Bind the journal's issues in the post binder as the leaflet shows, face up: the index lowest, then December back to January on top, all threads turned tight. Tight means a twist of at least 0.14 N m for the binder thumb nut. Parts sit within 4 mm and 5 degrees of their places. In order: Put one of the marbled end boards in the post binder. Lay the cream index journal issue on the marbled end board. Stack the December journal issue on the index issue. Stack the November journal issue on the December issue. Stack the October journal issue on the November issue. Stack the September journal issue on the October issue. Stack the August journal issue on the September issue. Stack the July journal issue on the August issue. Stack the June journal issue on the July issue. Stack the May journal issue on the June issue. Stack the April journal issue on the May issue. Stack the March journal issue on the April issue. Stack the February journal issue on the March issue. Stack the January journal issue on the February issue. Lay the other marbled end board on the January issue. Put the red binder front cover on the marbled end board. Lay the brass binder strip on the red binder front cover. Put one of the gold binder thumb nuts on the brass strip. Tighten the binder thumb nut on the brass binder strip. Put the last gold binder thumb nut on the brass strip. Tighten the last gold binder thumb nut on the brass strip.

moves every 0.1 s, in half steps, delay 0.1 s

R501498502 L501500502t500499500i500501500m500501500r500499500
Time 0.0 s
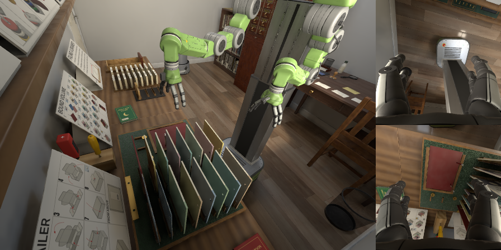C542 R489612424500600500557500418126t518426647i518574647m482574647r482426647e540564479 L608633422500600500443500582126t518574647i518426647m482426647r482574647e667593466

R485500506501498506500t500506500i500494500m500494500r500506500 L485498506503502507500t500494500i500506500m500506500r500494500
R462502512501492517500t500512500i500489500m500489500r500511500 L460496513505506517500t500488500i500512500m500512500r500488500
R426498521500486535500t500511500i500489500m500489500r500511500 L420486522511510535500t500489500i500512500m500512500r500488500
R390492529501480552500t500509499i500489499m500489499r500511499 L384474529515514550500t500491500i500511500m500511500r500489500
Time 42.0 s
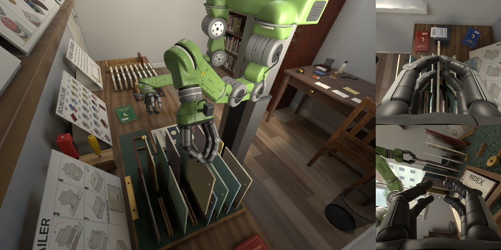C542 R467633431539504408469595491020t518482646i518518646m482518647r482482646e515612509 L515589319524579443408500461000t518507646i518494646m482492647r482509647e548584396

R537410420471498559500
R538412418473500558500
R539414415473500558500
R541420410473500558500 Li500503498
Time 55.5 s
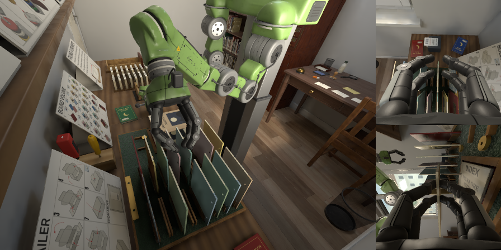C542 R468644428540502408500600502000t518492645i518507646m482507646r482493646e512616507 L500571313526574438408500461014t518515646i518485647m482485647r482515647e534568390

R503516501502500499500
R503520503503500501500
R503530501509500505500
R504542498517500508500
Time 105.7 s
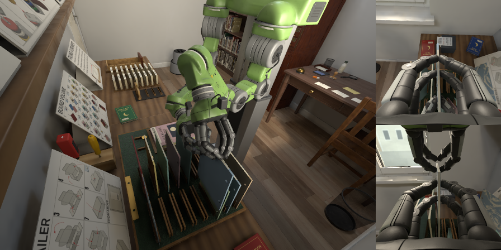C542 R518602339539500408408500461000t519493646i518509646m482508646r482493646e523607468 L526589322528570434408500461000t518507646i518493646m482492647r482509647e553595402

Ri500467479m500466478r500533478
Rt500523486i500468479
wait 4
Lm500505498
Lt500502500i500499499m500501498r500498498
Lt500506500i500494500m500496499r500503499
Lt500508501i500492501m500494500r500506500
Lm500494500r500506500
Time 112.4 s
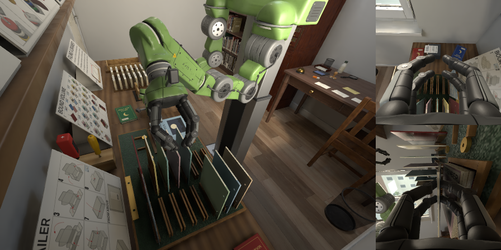C542 R469654426539514409493599512000t519494646i518508645m482507645r482493646e513619507 L500570313530564429408500461013t518515647i518486647m482485646r482515647e532576393

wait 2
Rt500517491i499475486m499474485r499526485
Rt500506497i500491496m500490496r500509496
R503498501t500499500i500501500m500501500r500499500
Rt500499500
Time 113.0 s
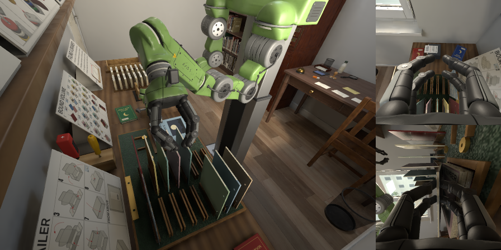C542 R469654426539515409493599513000t519493646i518509645m482508646r482492646e513618506 L500570313530564429408500461013t518515647i518486647m482485646r482515647e532576393

Rt500499500i500502500m500502500r500499500
Rt500498500i500502500m500502500r500499500
Rt500495500i500504500m500504500r500495500
Rt500494500i500506501m500506501r500495500
Rt500496500i500508501m500507501
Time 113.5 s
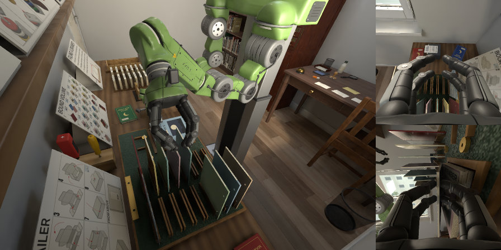C542 R469654426540514409493599513007t519488646i518511645m482511646r482489646e513618506 L500570313530564429408500461013t518515647i518486647m482485646r482515647e532576393

Ri500509502m500507501
Ri500509502m500507501
R501500502i500509502m500507501
R501500502i500509502m500507502
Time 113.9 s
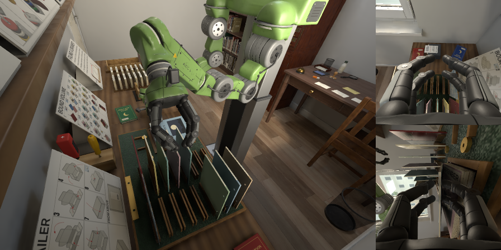C542 R469653426539514409492599512013t519486646i518514646m482514646r482485647e513618506 L500570313530564429408500461013t518515647i518486647m482485646r482515647e532576393

R502498504m500507502
R501498506i500508502
R496500517
R492500527i500504501
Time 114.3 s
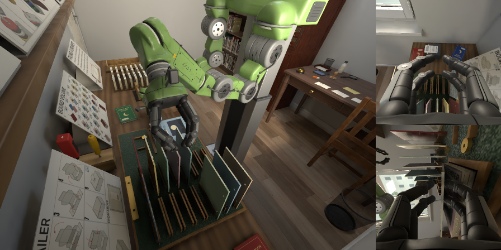C542 R468652427540515409492599513019t519486646i518521647m482519647r482485647e513618507 L500570313530564429408500461013t518515647i518486647m482485646r482515647e532576393

R489498533i500498500m500499500
R489494533i500493499m500497499 L503498503
R490476526499500503500i500492499m500496499
R492454517494500507500m500495499
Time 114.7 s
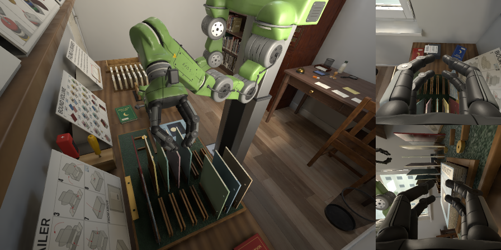C542 R466652433539514409493599513018t519486646i518520647m482520647r482485647e512617508 L500570313530564429408500461013t518515647i518486647m482485646r482515647e532576393

R495436502478498519500
R495428489464496531500m500497500
R497434473460496544500m500498500
R497444458462498552500
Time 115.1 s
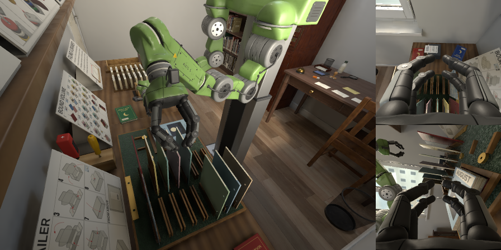C542 R464639432539505408476597495014t519486646i518515647m482516647r482485647e512616509 L500570313530564429408500461013t518515647i518486647m482485646r482515647e532576393

R500458445467498554500
R503466437471500559500
R505472432474500560500
R509476426474500560500
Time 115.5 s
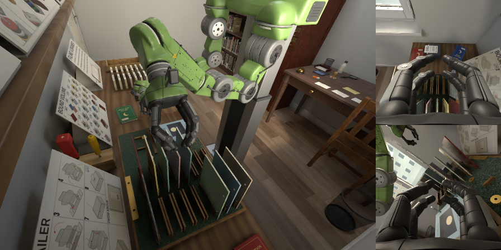C542 R464630420539500408440576474014t519486646i518515647m482515647r482485647e511617505 L500571313530564429408500461013t518515647i518486647m482485646r482515647e532576393

R514482413474500560500
R520490402474502560500
R525498388476502559500
R529504382477502556500
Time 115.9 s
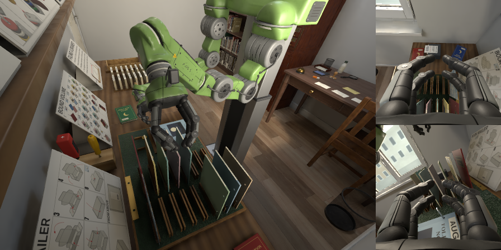C542 R467627401540500408415538463014t519486646i518515647m482515647r482485647e508617498 L500570313530564429408500461013t518515647i518486647m482485646r482515647e532576393

R530506389480502548500
R530506404482502539500
R528506424489502525500
R524502441495502513500
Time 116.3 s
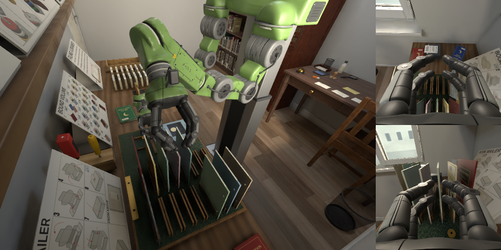C542 R472628378540499408408503460014t519486646i518515647m482515647r482485647e506615487 L500571313530564429408500461013t518515647i518486647m482485646r482515647e532576393

R519500454
R518500466
R512500482
R505498496
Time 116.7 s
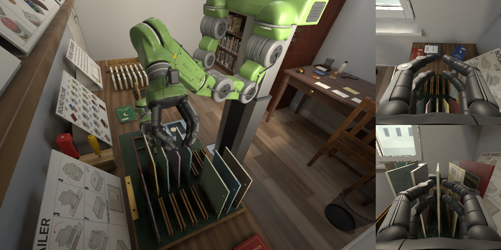C542 R476629369539500408408499461014t519486646i518515647m482515647r482485647e505613480 L500571313530564429408500461013t518515647i518486647m482485646r482515647e532576393

hold
hold
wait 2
Rt500505500i500495500m500494500r500505500
hold
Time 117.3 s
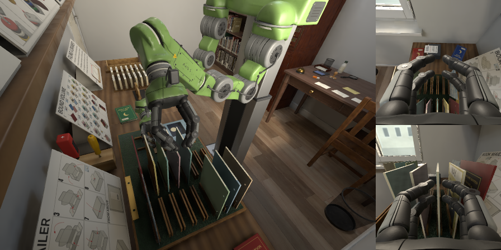C542 R476629368539500408408500461014t519486646i518515647m482515647r482485647e505613480 L500571313530564430408500461013t518515647i518486647m482485646r482515647e532576393

Ri500494500r500505500
Rt500505500i500494500m500494500r500505500
Rt500505500i500494500m500494500r500505500
Rt500501500i500498499m500498499r500502499
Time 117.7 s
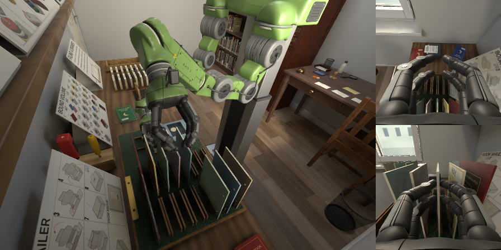C542 R476629368539500408408500461003t519491647i518510647m482509647r482490647e505613480 L500571313530564430408500461013t518515647i518486647m482485646r482515647e532576393

Rt500509495i500485492m500485492r500515493
Rt500518489i500472483m500472483r500527484
Rt500525484i500465476m500465475r500535476
Rt500524485i500466477m500466476r500534477
Rt500523486m500466477r500533478
